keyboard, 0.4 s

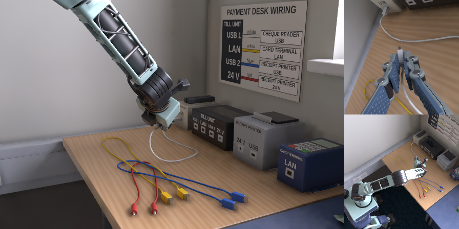R -26 286 1032, 6 55 83, 80 47 -37, 9. Camera 372, 0 24 97, 100 0 0

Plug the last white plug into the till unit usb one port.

> d7 r8 w15 i5 e10 j12 x8
